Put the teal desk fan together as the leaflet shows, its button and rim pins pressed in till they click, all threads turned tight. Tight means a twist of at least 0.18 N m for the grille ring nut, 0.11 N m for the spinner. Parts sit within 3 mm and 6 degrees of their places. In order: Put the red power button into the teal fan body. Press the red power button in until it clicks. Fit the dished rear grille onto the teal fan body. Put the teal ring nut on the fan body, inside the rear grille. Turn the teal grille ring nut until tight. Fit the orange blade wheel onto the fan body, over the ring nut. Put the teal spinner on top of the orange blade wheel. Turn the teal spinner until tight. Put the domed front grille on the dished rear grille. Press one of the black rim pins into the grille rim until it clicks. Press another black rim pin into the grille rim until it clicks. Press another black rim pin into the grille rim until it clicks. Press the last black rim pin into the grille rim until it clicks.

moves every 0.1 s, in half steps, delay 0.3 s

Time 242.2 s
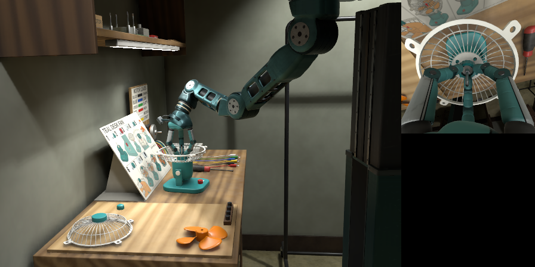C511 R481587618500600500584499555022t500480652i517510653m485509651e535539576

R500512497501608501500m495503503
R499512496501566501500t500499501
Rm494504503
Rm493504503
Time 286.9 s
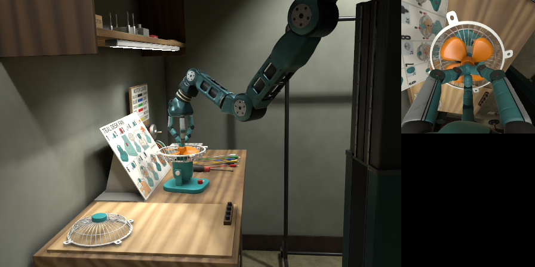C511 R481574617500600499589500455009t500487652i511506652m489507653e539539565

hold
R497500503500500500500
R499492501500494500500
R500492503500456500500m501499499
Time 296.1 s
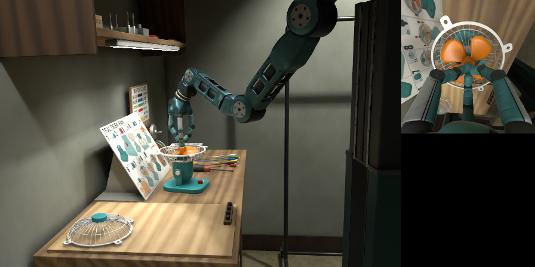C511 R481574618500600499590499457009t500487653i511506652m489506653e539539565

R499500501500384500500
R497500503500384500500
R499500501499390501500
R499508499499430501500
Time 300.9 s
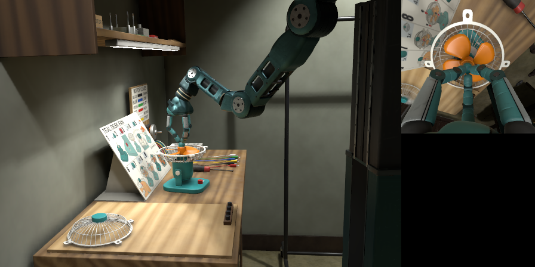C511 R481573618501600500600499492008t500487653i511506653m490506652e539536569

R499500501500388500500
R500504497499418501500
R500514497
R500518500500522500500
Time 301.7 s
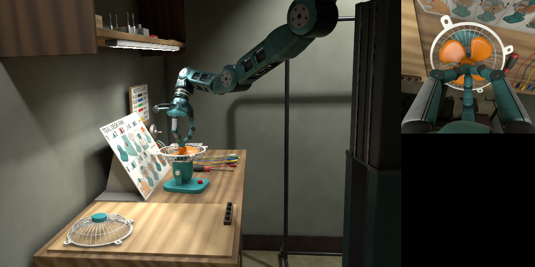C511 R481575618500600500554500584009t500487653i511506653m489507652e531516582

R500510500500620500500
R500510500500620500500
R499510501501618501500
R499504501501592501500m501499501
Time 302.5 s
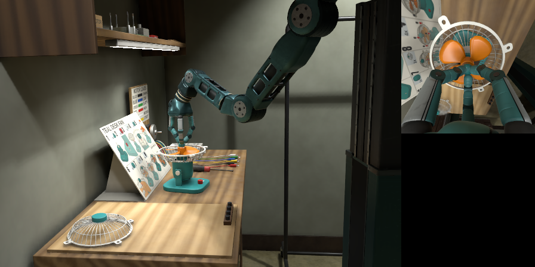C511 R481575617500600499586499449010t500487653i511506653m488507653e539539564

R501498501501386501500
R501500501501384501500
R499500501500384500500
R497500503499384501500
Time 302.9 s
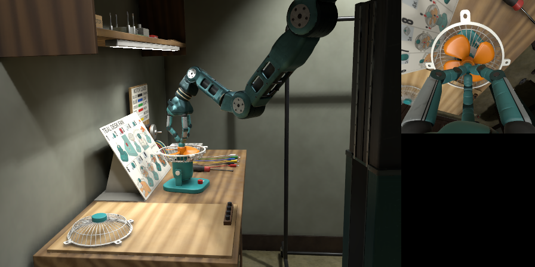C511 R481573618501600500600499498008t500488653i511506653m489506653e539537568

R497498503499388501500
R499502499500412500500
R500514497500456500500
R501518499500510500500
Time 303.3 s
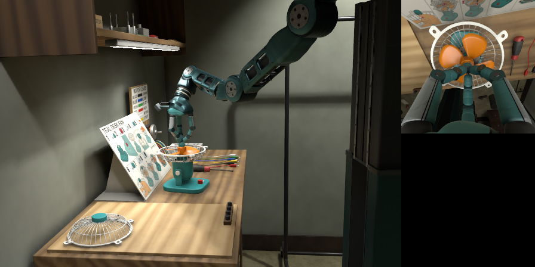C511 R481573618500600500573500568009t500488653i511506653m489506652e534525578

R500512500500564500500
R501512501500598500500t500499500
R500512500500614500500
R500512500500620500500
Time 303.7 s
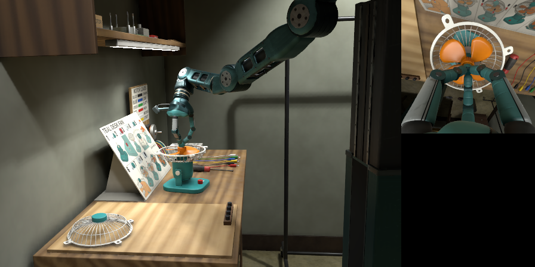C511 R481575618500600500551500586009t500488652i511506653m489507652e530516582

R500510500500620500500
R499510501500620500500
R497510500500620500500
R499506501501600501500
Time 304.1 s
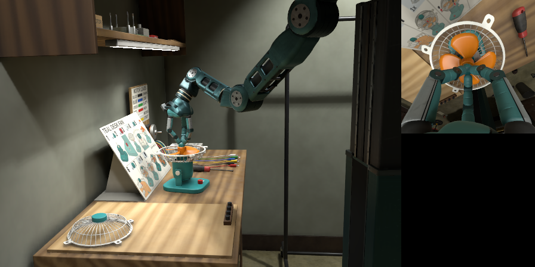C511 R481575618501600500598499520009t500487652i511506653m489507652e538532573

R497496503503554503500
R497490503501500501500
R499492501500442500500m501499500
R500496500500402500500
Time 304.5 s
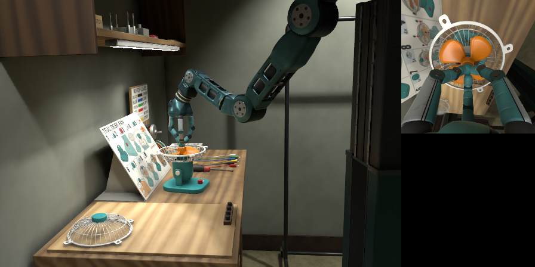C511 R481575617500600499585499447009t500487652i511506653m488507652e539539564

R500496500501388501500
R501498501501384501500
R500500503500382500500
R499500501499384501500
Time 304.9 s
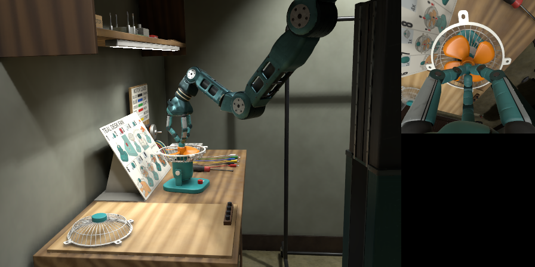C511 R481574618501600500600499493009t500487652i511506653m489506653e539537568

R499500501499388501500
R500502500500404500500
R499510499500446500500
R500518497500498500500
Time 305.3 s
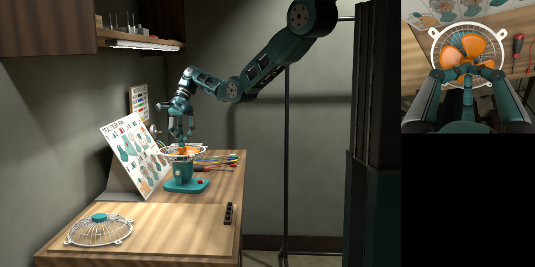C511 R481573618500600500569500573009t500487652i511506653m489506653e535525578

R500514500500554500500
R500512500500594500500
R500512500500612500500
R499512499500618500500t500501500
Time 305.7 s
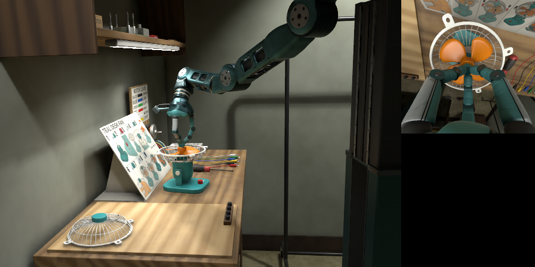C511 R481575618500600501548500588009t500487652i511506653m489506652e530516582

R499512499500620500500
R497510500499620501500
R497510500501620501500
R497510500501608501500
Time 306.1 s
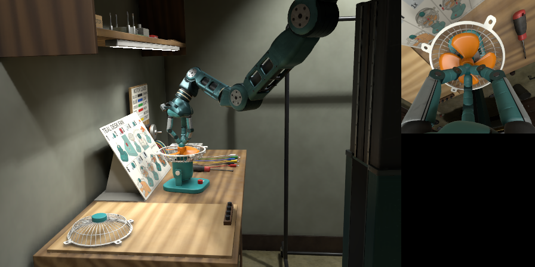C511 R481575618501600500597499524009t500487652i511506653m489506652e537531574

R497510503501566501500
R497510503
Rt500500501i500500499
hold
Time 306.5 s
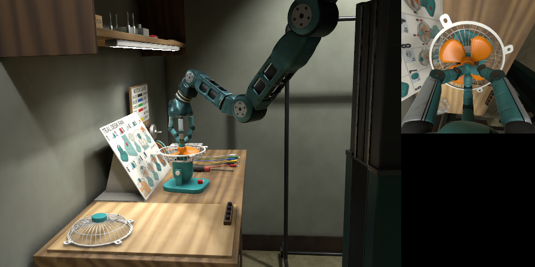C511 R481575617500600499585500448009t500488652i511506653m489507653e539539564

R497508503t500499501
R499498501
R499490501500490500500
R499492501500448500500
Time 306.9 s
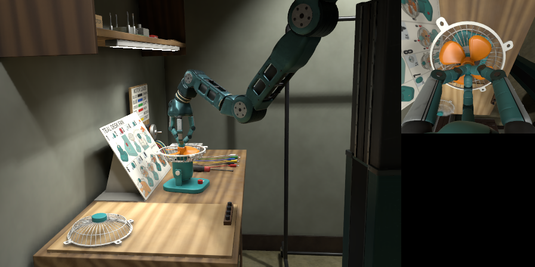C511 R481575617500600500583500444009t500488653i511506652m488507653e539540563

R501496501500406500500i500500501
R503496500500388500500t500500499
R501498501500384503500
R499500501500384503500
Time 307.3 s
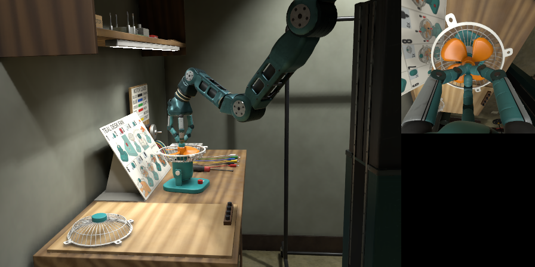C511 R481574618501600500591499459009t500487653i511506652m489506653e539539565

R497500503500386500500
R497500503500388500500
R499500501499396501500
R500508497499436501500
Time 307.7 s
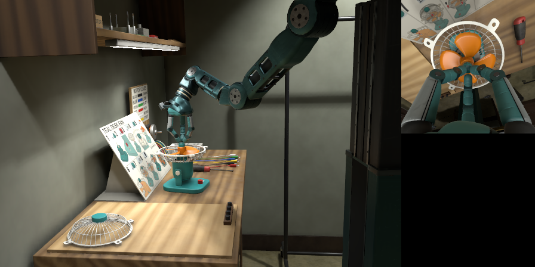C511 R481573618500600500585500553009t500487652i511507653m489506653e537530575

R500518497500488500500
R501516499501544499500
R500512500500588500500
R500512500500610500500
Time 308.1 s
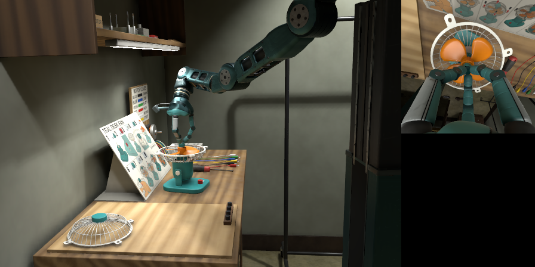C511 R481575618500600500541500591009t500487652i511507653m489506653e530515583

R500512500500616500500
R499510499500620500500t500500501
R497510500500620500500
R497510500500620500500
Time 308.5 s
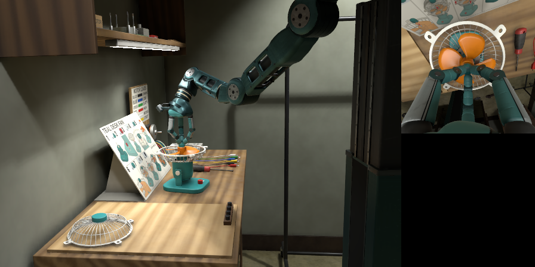C511 R481575618500600501587499549009t500487652i511506653m489506652e535527577

R499510501501614501500
R499500501503574503500
R497492503501522501500
R499492501500462500500
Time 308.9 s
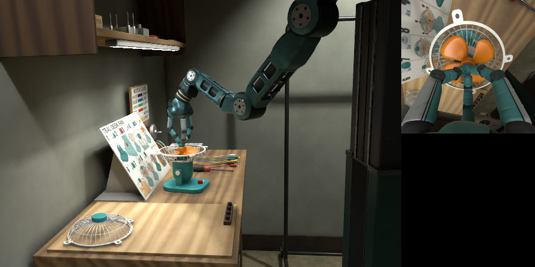C511 R481575617501600499593499464009t500488653i511506653m488507653e539538567

R501494501500414500500
R501496501500392500500
R500498500501384501500
R499498501500384503500
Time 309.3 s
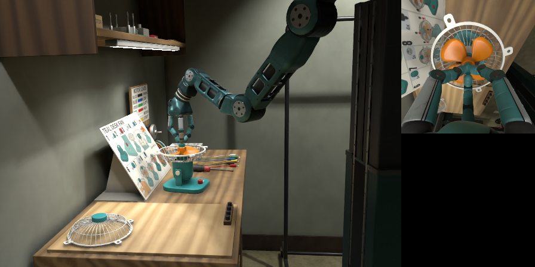C511 R481574618501600499594499465009t500487653i511506653m489506653e539539565

R499500501499384501500
R497500503500386500500
R499500501500392500500
R499506499499428501500
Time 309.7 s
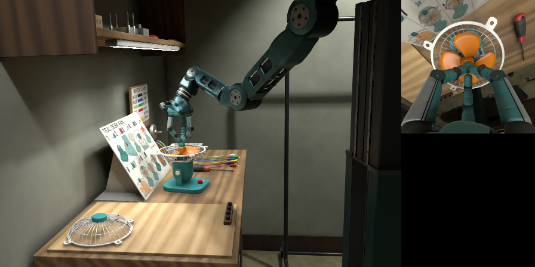C511 R481573618500600500587500549009t500487653i511506653m489506653e537531574

R500516497500476500500
R501518499501532499500
R500512500500580500500t500500499
R500512500500608500500
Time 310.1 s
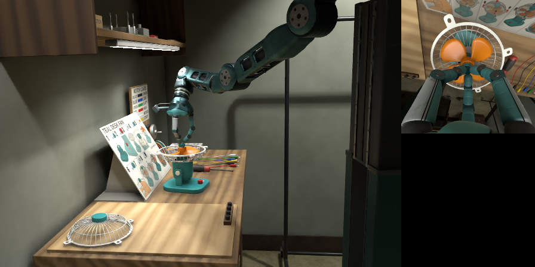C511 R481574618500600500541500591009t500487653i511506653m489506653e530515582

R500512500500616500500
R500510500500618500500t500501500
R499510499500620500500
R497510500501620501500
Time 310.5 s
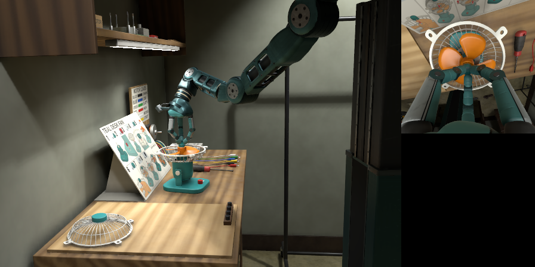C511 R481575618500600500579500561010t500487652i511506653m489506652e535526577

R499510501501618501500t500501500
R499502501501584501500i500500499
R497492503
R497490503501474501500t500501500
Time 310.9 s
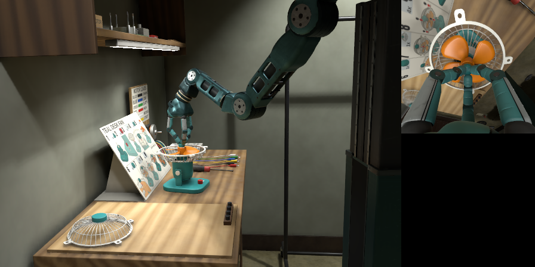C511 R481575617501600499595499468010t500487652i511507653m488507653e539538567

R499492501500420500500
R503496500500392500500i500500501
R503498500501386501500t500499500
R499500501500384503500
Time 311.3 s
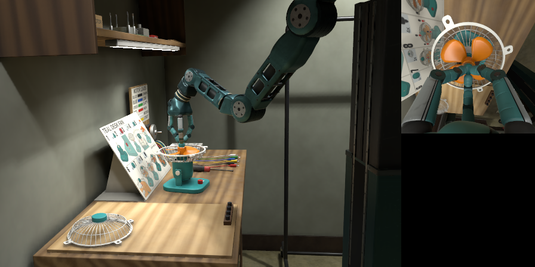C511 R481574618501600500592499461009t500488652i511506652m489506653e539539565

R497500503499384501500
R497500503500386500500
R499500501500390500500
R499504499499418501500
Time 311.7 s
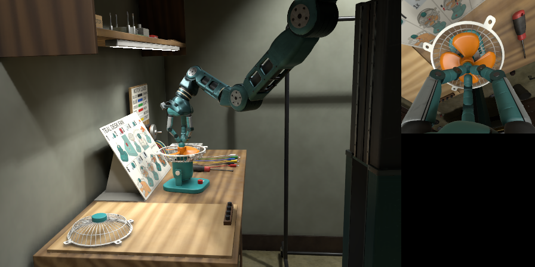C511 R481574618500600500589500545009t500487652i511507653m489506653e538531574

R500514497
R501518499500522500500
R500512500501572499500
R500512500501604499500
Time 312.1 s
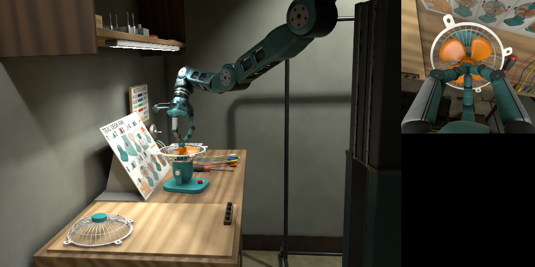C511 R481574618500600500541501591009t500487652i511506653m489506653e530515582

R499512499500616500500t500501500
R499512499499618501500
R499510499500620500500
R497510500500620500500t500501500i500500499
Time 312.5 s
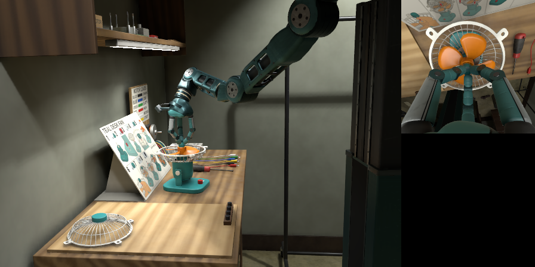C511 R481575618500600501576499565010t500486652i511506653m489506652e535525578

R497512500501618501500
R499510501501594501500
R497510503501546501500
R497510503t500501500
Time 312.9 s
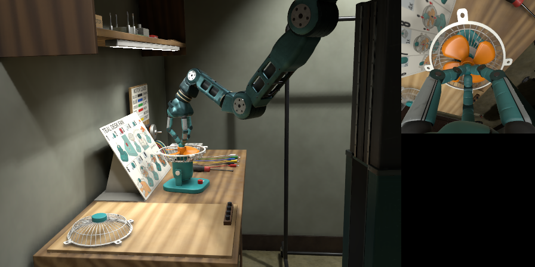C511 R481575618501600499596499472010t500487652i511506652m488507653e539537568

Ri499500500
hold
R500506503t500493501i505503501m495503500
R500496503t500487500i510506500m491505499
